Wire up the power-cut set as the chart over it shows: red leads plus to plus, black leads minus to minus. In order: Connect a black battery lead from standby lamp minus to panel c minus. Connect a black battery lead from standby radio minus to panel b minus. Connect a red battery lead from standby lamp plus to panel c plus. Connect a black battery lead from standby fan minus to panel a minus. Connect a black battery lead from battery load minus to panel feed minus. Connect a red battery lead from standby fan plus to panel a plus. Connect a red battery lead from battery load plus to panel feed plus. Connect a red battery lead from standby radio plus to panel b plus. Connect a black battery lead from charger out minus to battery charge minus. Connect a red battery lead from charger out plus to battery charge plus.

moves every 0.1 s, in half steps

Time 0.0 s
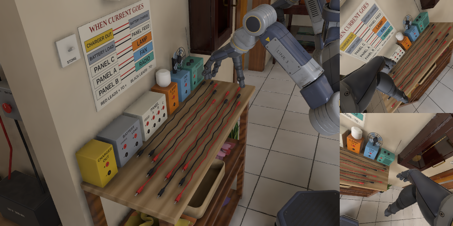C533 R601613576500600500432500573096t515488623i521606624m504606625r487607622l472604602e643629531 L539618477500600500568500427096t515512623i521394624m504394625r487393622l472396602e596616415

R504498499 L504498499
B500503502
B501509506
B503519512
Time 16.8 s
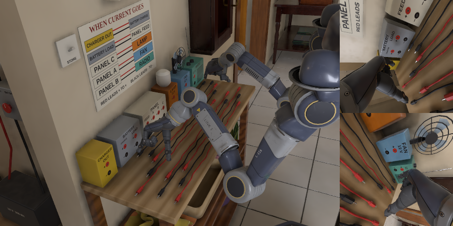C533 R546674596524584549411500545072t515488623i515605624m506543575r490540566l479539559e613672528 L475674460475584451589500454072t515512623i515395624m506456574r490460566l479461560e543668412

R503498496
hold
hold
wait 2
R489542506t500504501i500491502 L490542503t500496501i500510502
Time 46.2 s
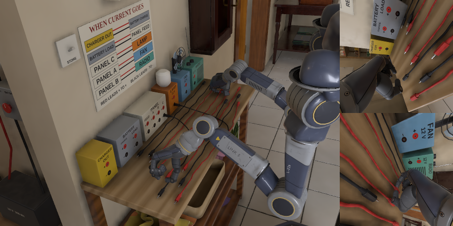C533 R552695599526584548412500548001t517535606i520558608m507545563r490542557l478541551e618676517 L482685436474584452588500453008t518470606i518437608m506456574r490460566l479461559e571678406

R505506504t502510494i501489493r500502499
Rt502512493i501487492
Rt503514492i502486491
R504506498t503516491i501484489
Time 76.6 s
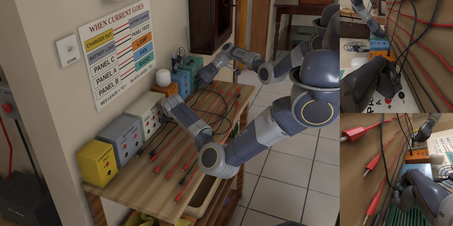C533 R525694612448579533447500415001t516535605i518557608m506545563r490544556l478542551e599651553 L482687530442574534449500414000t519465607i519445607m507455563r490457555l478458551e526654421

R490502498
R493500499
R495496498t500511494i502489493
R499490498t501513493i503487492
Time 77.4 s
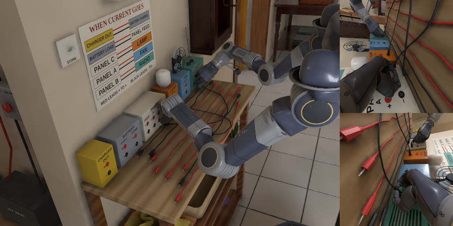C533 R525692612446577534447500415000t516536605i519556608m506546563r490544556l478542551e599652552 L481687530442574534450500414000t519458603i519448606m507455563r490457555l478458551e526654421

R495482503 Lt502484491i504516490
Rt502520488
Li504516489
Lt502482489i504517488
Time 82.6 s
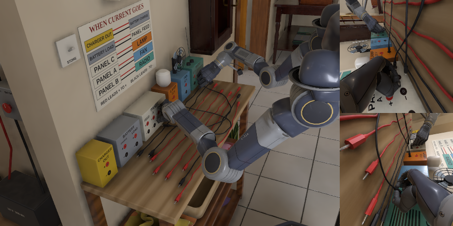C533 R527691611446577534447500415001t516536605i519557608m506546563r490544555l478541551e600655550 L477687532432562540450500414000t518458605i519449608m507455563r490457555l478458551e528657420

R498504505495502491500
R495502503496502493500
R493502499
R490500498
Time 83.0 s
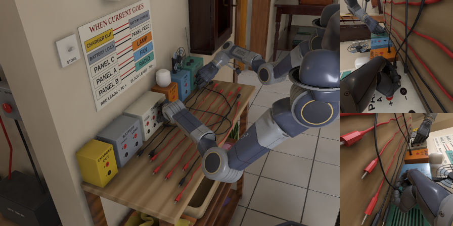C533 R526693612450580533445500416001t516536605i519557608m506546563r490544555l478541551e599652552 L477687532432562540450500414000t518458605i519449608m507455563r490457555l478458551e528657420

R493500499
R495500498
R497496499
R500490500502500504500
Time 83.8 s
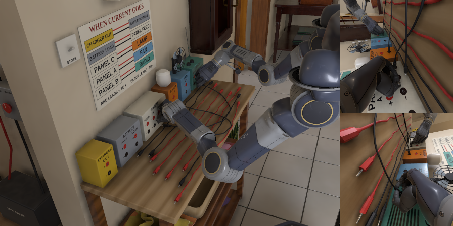C533 R525690612447577535446500416001t516535605i518558609m506546563r490544555l478541551e599652551 L477687532432562540450500414000t518458605i519449608m507455563r490457555l478458551e528657420

R498488501t502514493i503485491
R498492501t503516491i504483489
Rt503518490i503482488
Rt504520488i504480485
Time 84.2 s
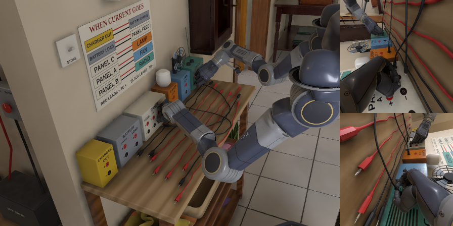C533 R525690612446577535446500416001t515536605i518558609m506546563r490544555l478541551e599652551 L477687532432562540450500414000t518458605i519449608m507455563r490457555l478458551e528657420

hold
hold
R497494499505500509500
R496494500511502517500
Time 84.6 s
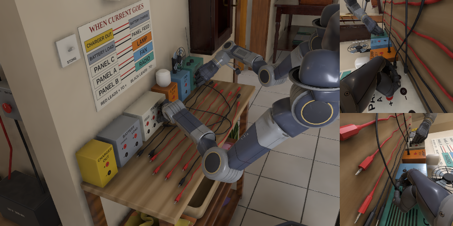C533 R525690612444574536446500416001t515536605i519558609m506546563r490544555l478541551e599653551 L477687532432562540450500414000t518458605i519449608m507455563r490457555l478458551e528657420

R494494501513502520500
R490494503515502519500
R488492504509502513500
R485490506
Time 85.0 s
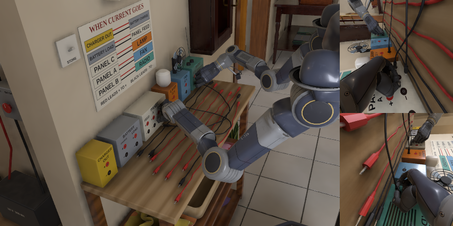C533 R523689613437565542445500417001t515536605i519558609m506546563r490544555l478541551e600657547 L477686532432562540450500414000t518458605i519449608m507455563r490457555l478458551e528657420

R481490508
R482492509
R485492506
R487490505
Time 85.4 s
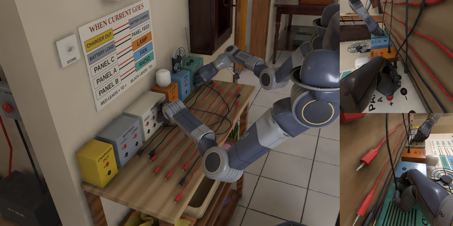C533 R522690614437565542445500417001t515536605i519557608m506546563r490544555l478541551e600656548 L477687532432562540450500414000t518458605i519449608m507455563r490457555l478458551e528657420

hold
hold
R490490503
R494492501
R494492501
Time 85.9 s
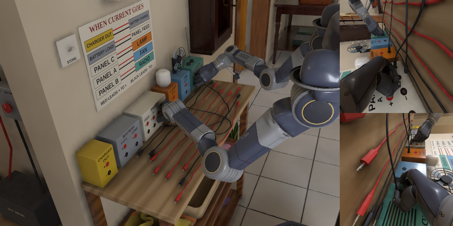C533 R522690614437565542445500417001t515536605i519557608m506546563r490544555l478541551e600656548 L477687532432562539450500414000t518458605i519449608m507455563r490457555l478458551e528657420

R494492501
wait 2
Rt502510496i501489494
Rt500499500i500499500
R494492501t500498500i500501500
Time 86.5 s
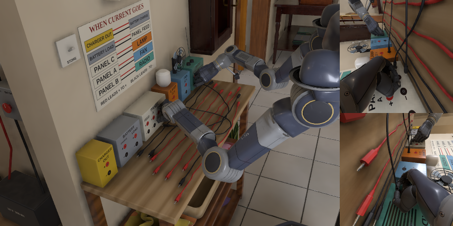C533 R522689614437565542445500417002t515535605i518558609m506546563r490544555l478541551e600656548 L477687532432562539450500414000t518458605i519449608m507455563r490457555l478458551e528657420

Rt500497500i500503500
Rt500496501i500504499
Rt500496500
Rt500499500
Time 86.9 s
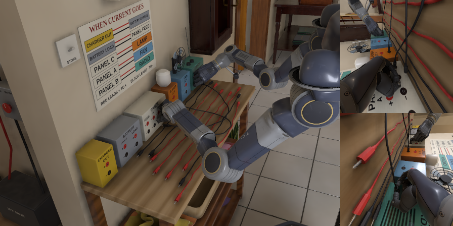C533 R521689614436564542444500417008t515530605i518562608m506546563r490544555l478541551e599656548 L477687532432562539450500414000t518458605i519449608m507455563r490457555l478458551e528657420

Ri500502500r500500501
Rt501501501m500499505r500499502l500499501
Rt502500501m500499506r500499504l501498505
R503500496i499500500m500500506r500498507l501499504
Rm500500505r500499504l501499506
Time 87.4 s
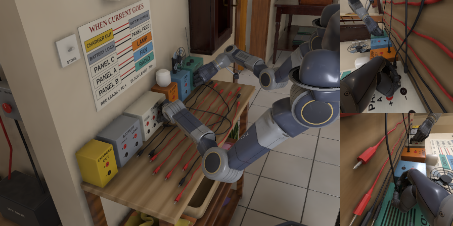C533 R521689614436564542444500417008t517531606i518564608m506545569r490542560l478540554e600656548 L477687532432562540450500414000t518458605i519449608m507455563r490457555l478458551e528657420

R503498496m500499504
R503498496m500500502r500500502l501499503
R503500496m500500502l500500502
Rm500500502r500500502
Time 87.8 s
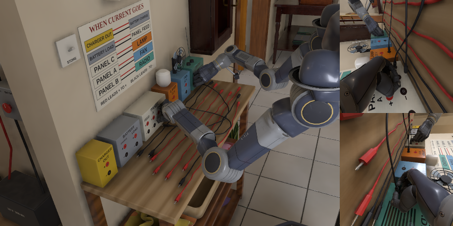C533 R522689614436564542444500417008t517531606i518564608m506544572r490541563l479539559e600656548 L477687532432562540450500414000t518458605i519449608m507455563r490457555l478458551e528657420

R503500496r500500502l500500501
hold
R503498496r500499501
R503498496t500499501r500499501
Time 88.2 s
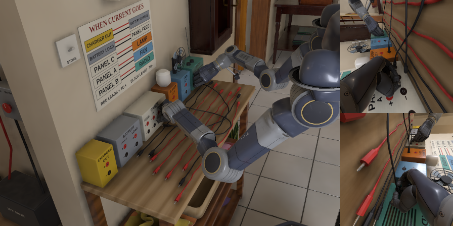C533 R522689614436565542444500417008t517531606i518564608m506544574r490541565l478539560e600657548 L477687532432562540450500414000t518458605i519449608m507455563r490457555l478458551e528657420

R504498495500498500500
R506494495499496498500
R508490494497494495500
R510488493496492493500
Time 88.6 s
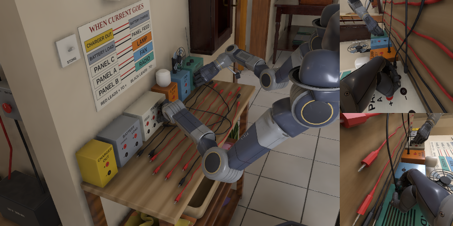C533 R523689613437566540447500415009t517530607i518564608m506544574r490540566l478539560e600656548 L477687532432562540450500414000t518458605i519449608m507455563r490457555l478458551e528657420

R512486493496492493500
R512486493496492493500
R510488493496492493500
R508490494496494493500
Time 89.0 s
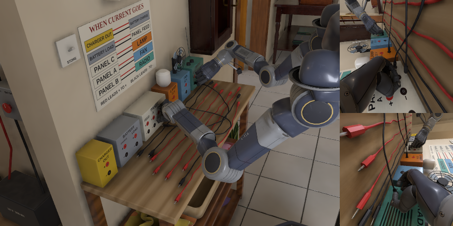C533 R526687611438571534452500412009t517530607i518564608m506544574r490540566l478539560e600653551 L477687532432562540450500414000t518458605i519449608m507455563r490457555l478458551e528657420

R504492495498496496500
hold
R501498497
hold
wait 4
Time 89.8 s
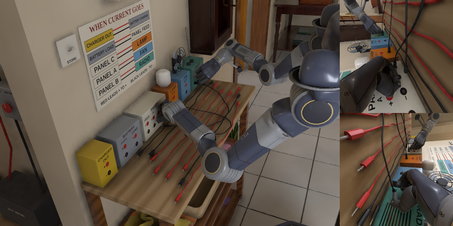C533 R526686611438572532454500411009t517530607i518564608m506544574r490540566l478539560e600653552 L477687532432562540450500414000t518458605i519449608m507455563r490457555l478458551e528657420

R497500499
R493502499501502502500
R491506500502502504500
R496510500
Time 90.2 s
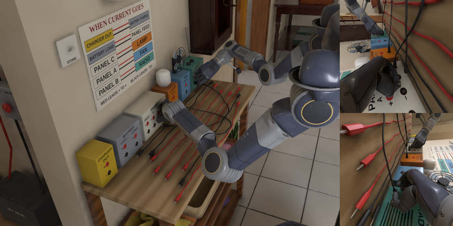C533 R525688612438571533453500412009t517530607i518564608m506544574r490540566l478539560e599652552 L477687532432562540450500414000t518458605i519449608m507455563r490457555l478458551e528657420

R497508499
R499504498
R501500497
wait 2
Rt501505500i501494500
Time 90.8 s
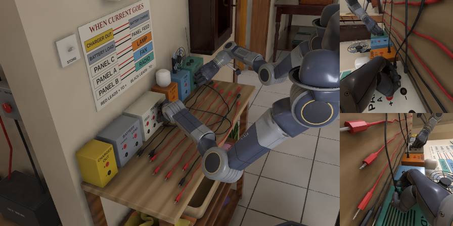C533 R524689612438571533453500412009t517530607i518564608m506544574r490540566l478539560e599652552 L477687532432562540450500414000t518458605i519449608m507455563r490457555l478458551e528657420

hold
Ri501494500
Ri501494500
Rt500497499i501494499
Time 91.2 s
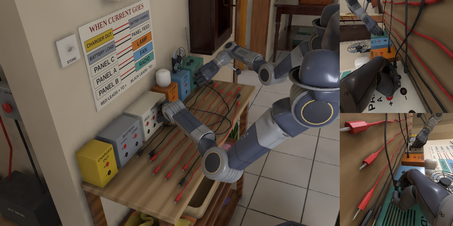C533 R524689612438571533453500412001t518534607i519557609m506544574r490540566l478539560e599652552 L477687532432562540450500414000t518458605i519449608m507455563r490457555l478458551e528657420

Rt500501497i501496497
Rt501510494i502490493m500500498r500500498l501501498
Rt502519490i503485488m500500497r500500497
Rt501515492i502486490m500500497l501500497
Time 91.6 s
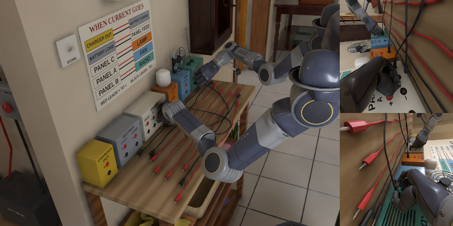C533 R524689612438571533453500412001t518534606i520556608m506544572r490540564l479540558e599652552 L477687532432562540450500414000t518458605i519449608m507455563r490457555l478458551e528657420

Rt500510495i500490493m500500497r500500497l501500497
R499496498502500504500t501508495i501492494m500500497r500500497
R499496498503498505500t501509495i502490494m500500497l500500498
R496496502503498505500m500500497r500500497l500500498
